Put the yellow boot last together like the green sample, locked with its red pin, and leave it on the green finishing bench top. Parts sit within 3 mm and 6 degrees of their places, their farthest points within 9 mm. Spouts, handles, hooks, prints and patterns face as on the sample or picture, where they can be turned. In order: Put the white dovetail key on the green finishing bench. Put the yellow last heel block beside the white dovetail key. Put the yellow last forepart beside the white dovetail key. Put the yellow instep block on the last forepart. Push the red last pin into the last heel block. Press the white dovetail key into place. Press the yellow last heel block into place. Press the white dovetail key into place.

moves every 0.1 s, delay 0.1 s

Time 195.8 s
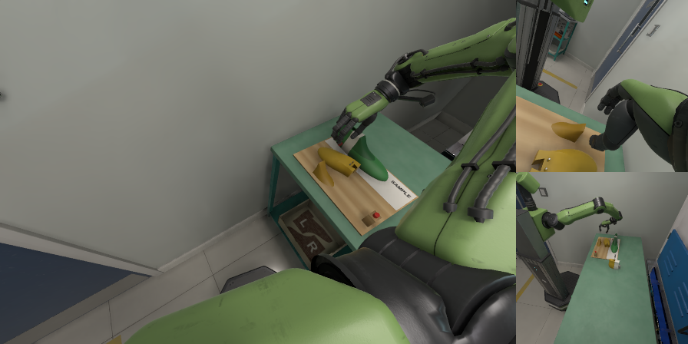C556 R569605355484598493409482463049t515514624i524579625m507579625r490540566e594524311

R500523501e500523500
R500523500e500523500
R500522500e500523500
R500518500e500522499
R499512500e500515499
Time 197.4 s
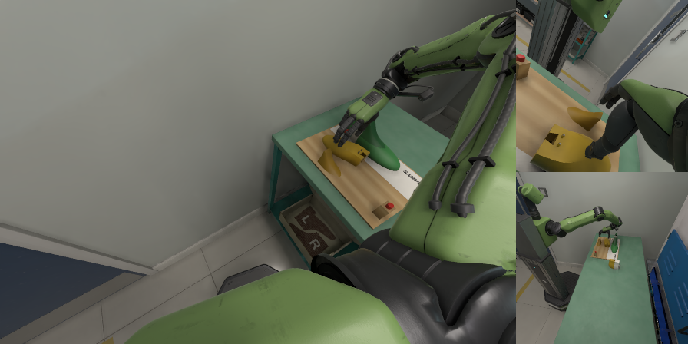C556 R572606356484599494419484443084t515497624i524597625m507596625r490540566e589526316

R516509510
R506503504503499499500
hold
hold
R499512501503500499500
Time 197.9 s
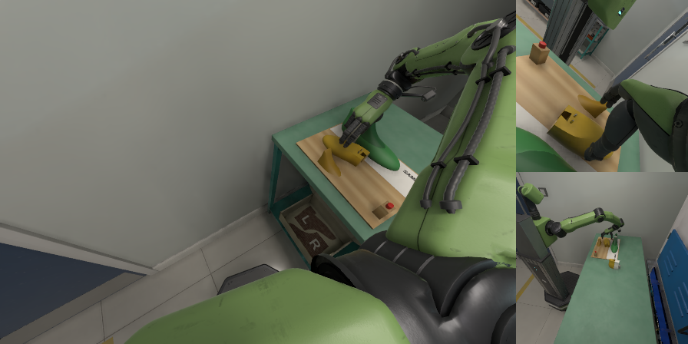C556 R577609360486599500422489439087t515495624i524597625m507597625r490540566e587529318

R498524501506500499500
R497529500507500499500
R498526500507500498500
R498522501506500498500
R499516500505500499500
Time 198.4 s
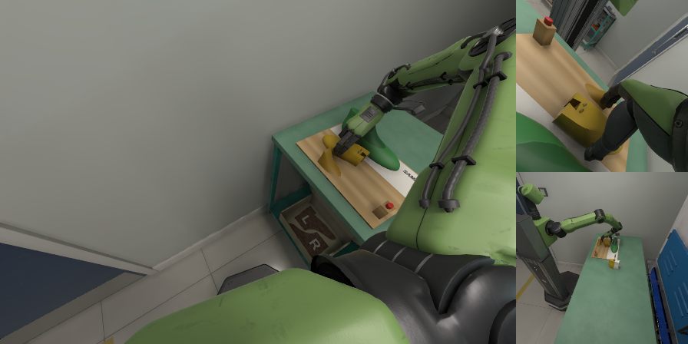C556 R577621360488599510422497438087t515495624i524597625m507597625r490540566e588531318

R499509500
hold
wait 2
Rt500506500i500494500m500494500
hold
Rt500506500i500494500
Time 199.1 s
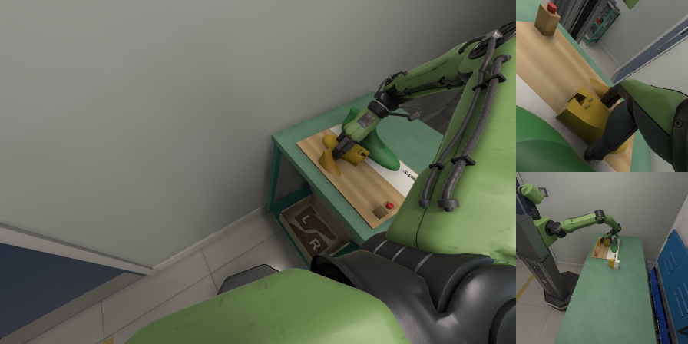C556 R576624360489598514422500438084t515497624i524596625m507596625r490540566e589532318

Rt500506500i500494500m500495500
Rt500501500i500494500m500495500
Ri500494500m499500500
Rt500510501i499496501m500497500
Rt501528499i499491500m500490499r500501498
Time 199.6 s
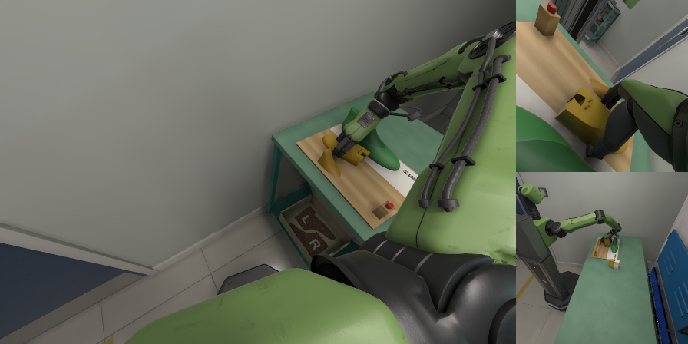C556 R576624360489598514422500438074t515500624i524587625m506591625r490540566e589532318

Rt502541495i499484499m500482498r500500497
Rt503542493i499480498m499480497
Rt503541493i498479498m499479497r500500497
Rr500500497
hold
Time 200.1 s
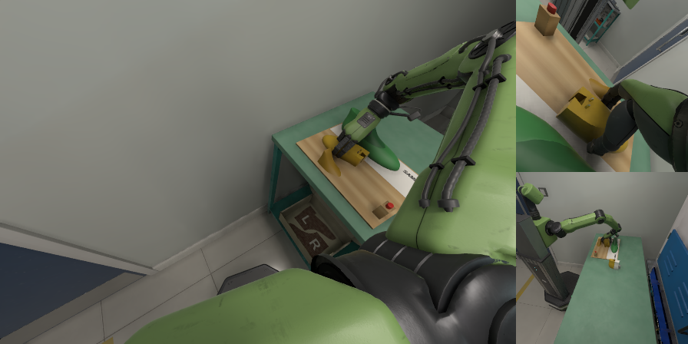C556 R576624361489598514422500438069t515505625i524588625m506590625r490540562e589532318

Rr500500497
hold
R500499500
R500495500i499478498r500501498e500495500
R500489500e500489500
R500481499e500483500
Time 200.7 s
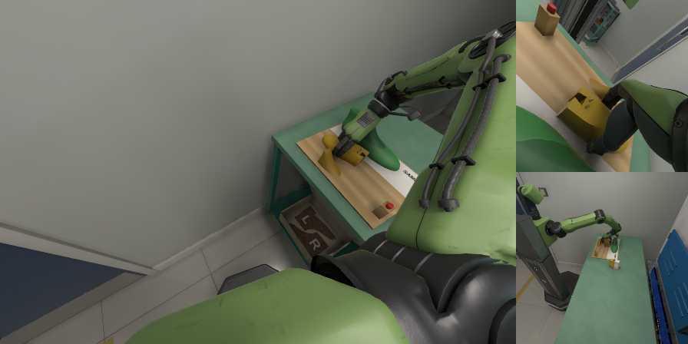C556 R576624361489598513422500438069t515505625i523588625m506590625r490541558e589532318

R500475499t502541492i499479498r500501499e500478500
R500470499e500475500
R500471500e500475500
R500473500r499501499e499476500
R499476499e499477501
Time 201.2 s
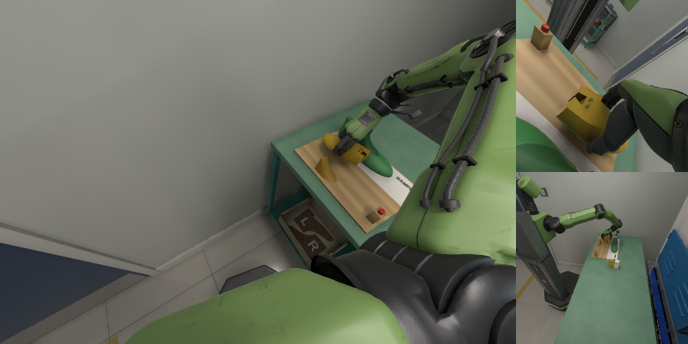C556 R576622361488598513422499438069t515505625i524588625m506590625r490542556e589532317

R499475499e499477500
R500475499e499477500
R500474499e499477500
R500475499e499477500
R499475499e499477500
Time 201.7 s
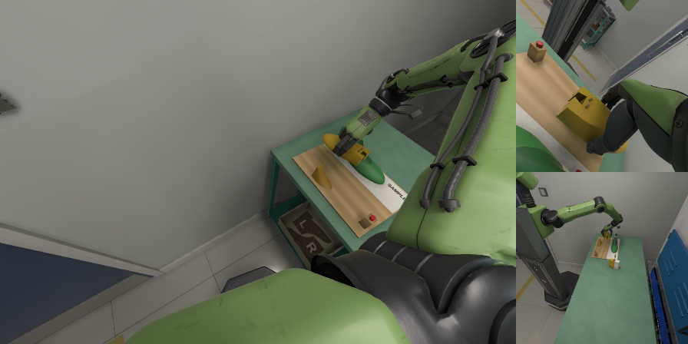C556 R576622361488598513422499438069t515505625i524588625m506590625r489543556e589532317

R499475499e499477500
R500475499e499477500
R500475499e499477501
R500476499t501541492e499477501
R499478499e499477501
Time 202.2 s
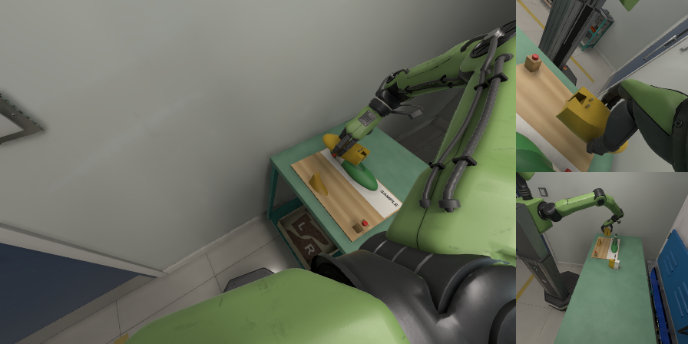C556 R576623361488598513422499438069t515505625i524588625m506590625r489543556e589532317

R499483499e499480501
R500489500e499487501
R500495500
hold
hold
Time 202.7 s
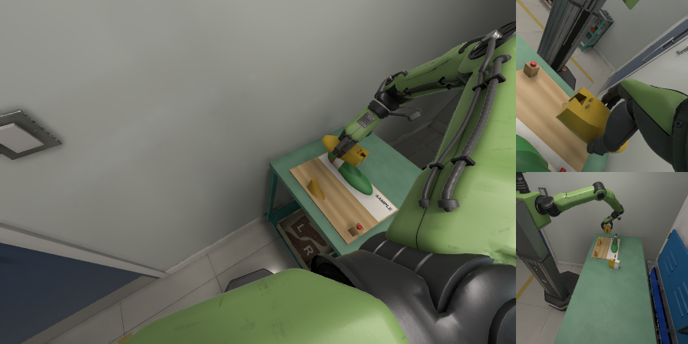C556 R577624360489598513422500438069t515505624i524588625m506590625r489543556e589532318

hold
R514504498500506499500
R528509495500513499500
R538513492500517500500
R540513489500518501500
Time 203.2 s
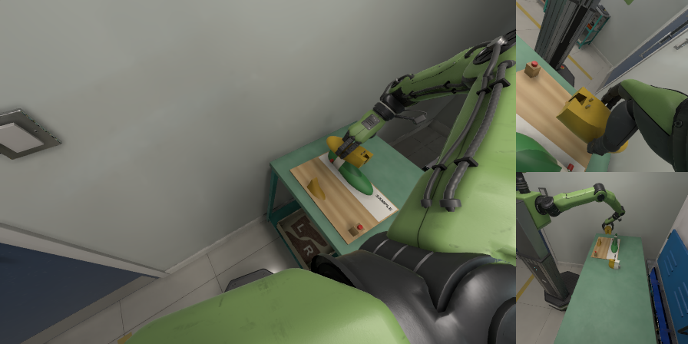C556 R582626360491599514417500445069t514505624i524588625m506590625r489543556e593534315

R540513487500519501500
R538512487500519501500
R537512486500518501500
R536512485499518501500
R536511485500518501500
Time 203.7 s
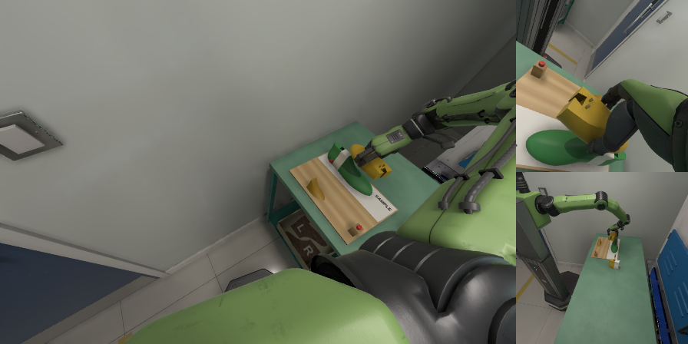C556 R602634353494598517403498475069t514505624i524588625m506590625r489543556e605543304

R536510486500519501500
R536510486500519500500
R536510486500518500500
R536510486501518499500
R536509487501518499500
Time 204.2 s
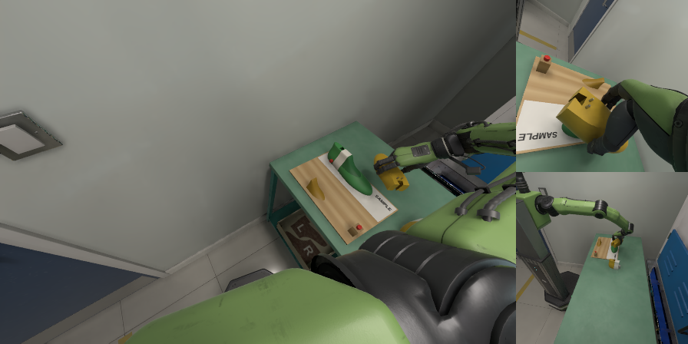C556 R623639345499598518401497511069t514505624i524588625m506590625r489543556e615552289

R536507488501519498500
R536507488501519497500
R536505488501518496500
R536505488501518496500t503540492
R536504488501518497500
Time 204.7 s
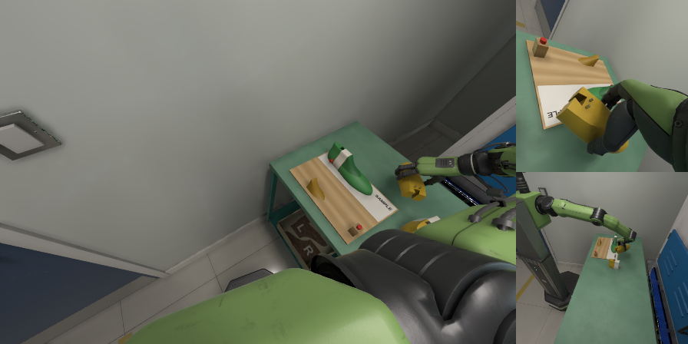C556 R640644339508598519408500540069t514505624i524588625m506590625r489543556e618557281

R536503488501518497500
R535503487501518497500
R534503486501519497500
R532504484501519498500
R530505482501518498500
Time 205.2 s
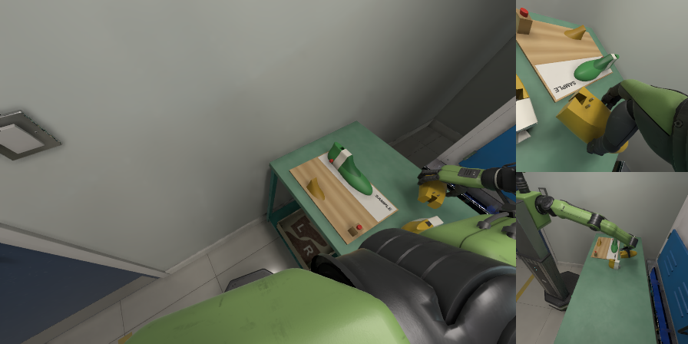C556 R659646332519597516427503568069t515505624i524588625m506590625r489543556e620562274

R525508480500518500500
R520510478500518501500
R514513477500516503500
R508515478500514504500
R503515480500511505500
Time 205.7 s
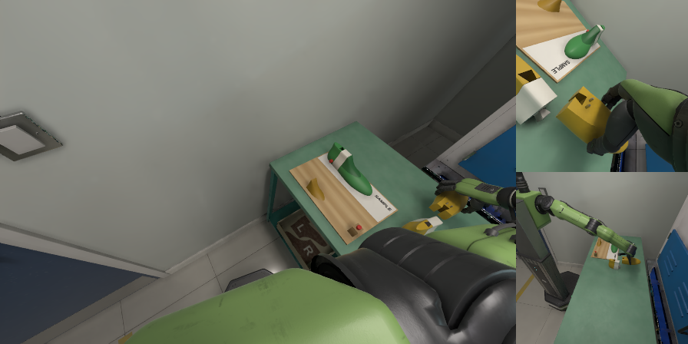C556 R671652322522597510452502588069t515505624i524588625m506590625r489543556e621568267

R500513484500508505500
R499508491500504503500
hold
hold
R499498500499500500500
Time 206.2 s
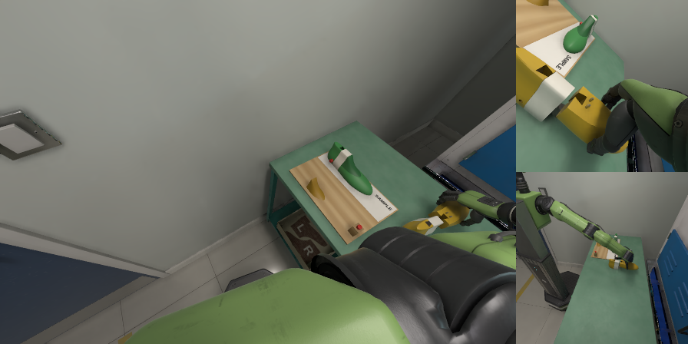C556 R672657315517598507463499593069t515505624i524588625m506590625r489543556e620572263

hold
hold
R497506498501501500500
R494511497
R495509498
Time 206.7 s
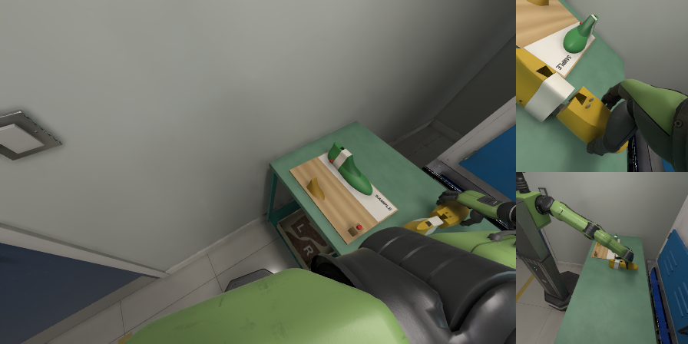C556 R671657315517598507464500593069t515505624i524588625m506590625r489543556e620572263

hold
hold
hold
R500502500e500503500
R500508499e500509500
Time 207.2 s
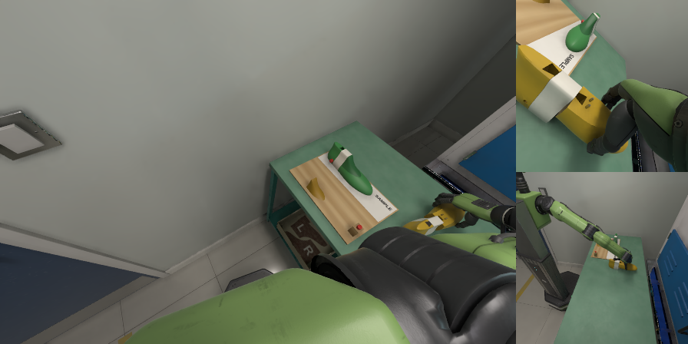C556 R670660314517598507464499593069t515505624i524588625m506590625r489543556e620573262

R500514500e500515500
R500516500e500517500
R500513500e500514500
hold
hold
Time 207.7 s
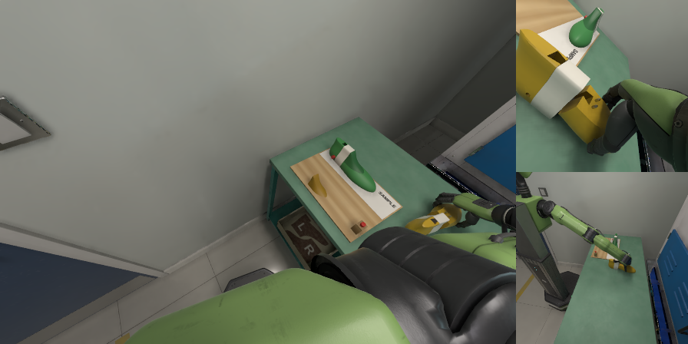C556 R671659315516598507464499593068t515505624i524588625m506589625r489543556e621573263

hold
R500504500
R500509500e500507499
R500516500e500515499
R501520500e500519500
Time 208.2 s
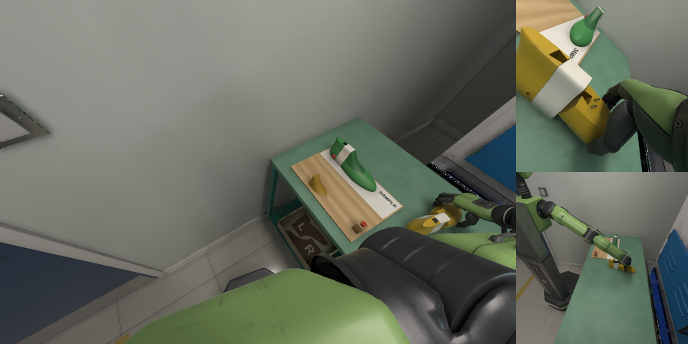C556 R671659315517598507464499593069t515504624i524588625m506589625r489543556e621572263

R501518500t503541493i498479498m500482497e500515499
R501512500e500508499
hold
hold
R500508499t502540494i498480499m500483499
R500506499t501520499i499491500m500492500
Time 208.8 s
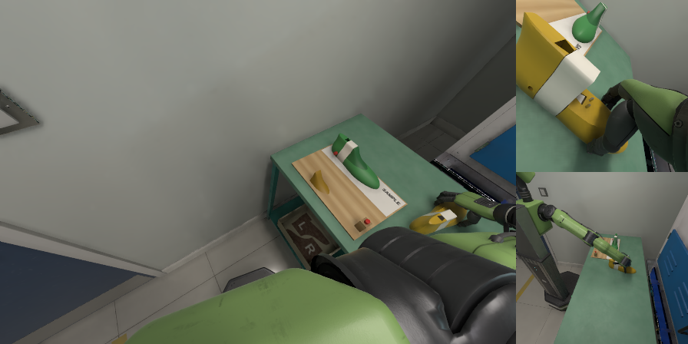C556 R671658315517598508464499593069t515504624i524587625m506589624r489543556e622573263

R500504499499500502500t500499500i500501500m500500501
Rt500499500i500502500m500501500
Rt500498500i500503500m500503500
R499501499t500498500i500504500m500503500
R499497499499500501500t500492500i500508500m500508501r500499503
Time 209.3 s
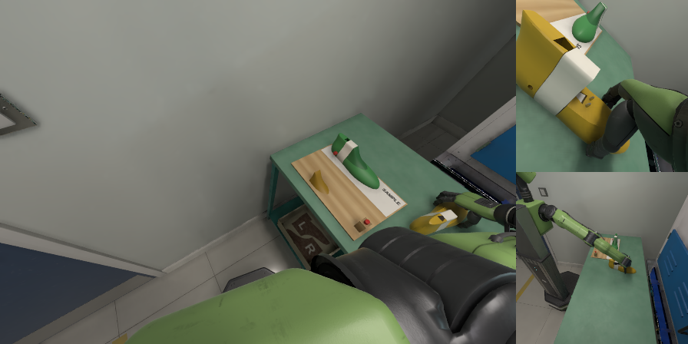C556 R670658315515599507463499593076t515500624i524590625m506592624r489543556e620573263

Rt500488499i500513500m500516501r500499505
R500498500t500492500i500509500m500510501r501499505
R500499500m500503500r501499506
R500498500t500501500m500497500r500499505
Rr500499504
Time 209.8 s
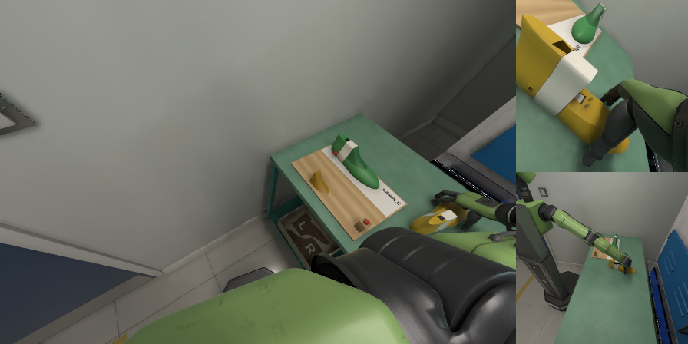C556 R670657314514599507463499593096t515490624i524603625m506604625r490541563e621572263

Rt500501500
hold
Rr500500501
R500498501499500500500
R502488510496501500500
R502478522492503499500
R498475536490505498500
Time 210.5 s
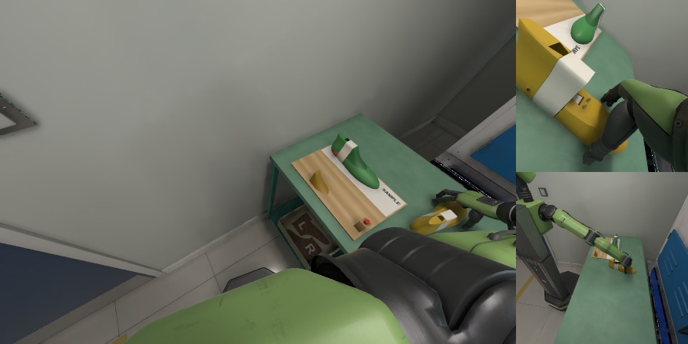C556 R671655316514599504464501593096t515491624i524603625m506602625r490541566e621570265

R492478546490507497500
R485488552493508495500
R479498552496508493500
R475507550501508491500
R472511547506508489500
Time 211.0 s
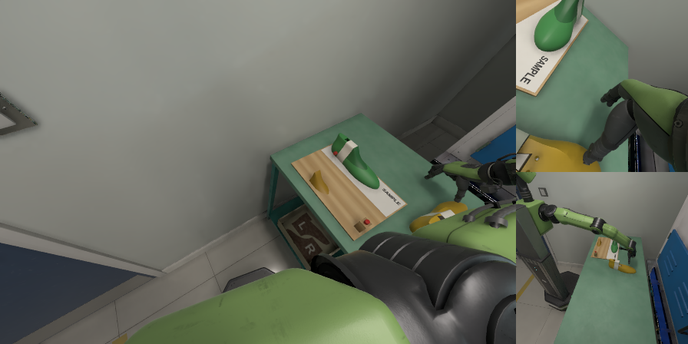C556 R666647338521597488476517596096t515491624i524603625m506602625r490541566e618557282

R470511541510509489500
R469508534513509489500
R470504527515509489500
R470499520515509490500
R468494513515510491500
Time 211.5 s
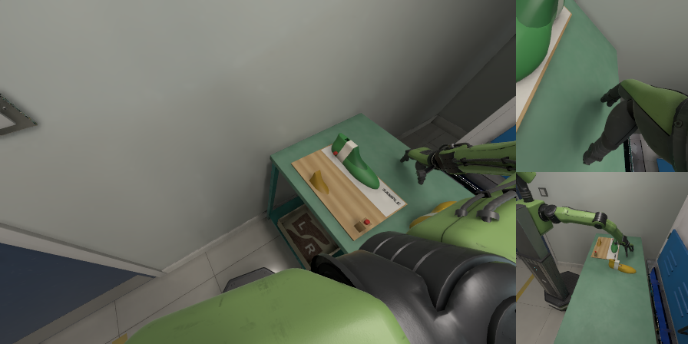C556 R651652358538593500494503600096t515491624i524603625m506602625r490541566e615552289

R466490507514511492500
R462486502513512493500
R459483497513513494500
R454480492512514497500
R451479487511514500500
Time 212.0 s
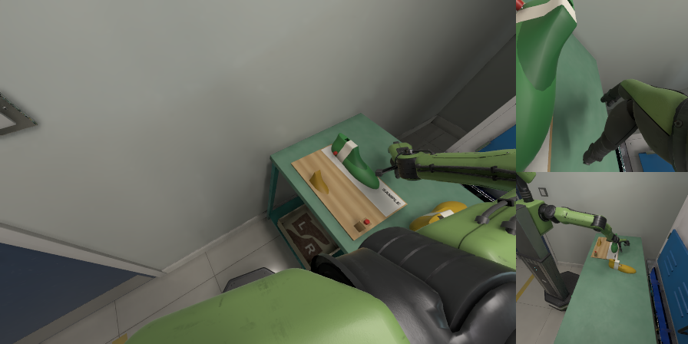C556 R633646362551585513513478597096t515491624i524603625m506602625r490541566e618556283

R450479485509514503500
R450481484507513506500
R450484484506512509500
R450485484506511511500
R451488485506510514500
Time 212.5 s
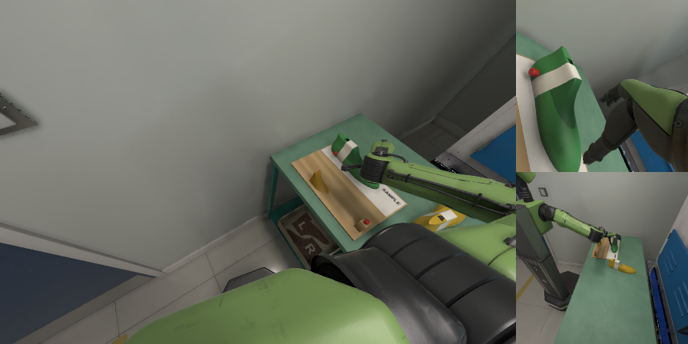C556 R607636354548586514537465586096t515491624i524603625m506602625r490541566e618574272

R454491487506509515500
R461495490505508515500
R469497493504507513500
R482499497503504508500
R493500499
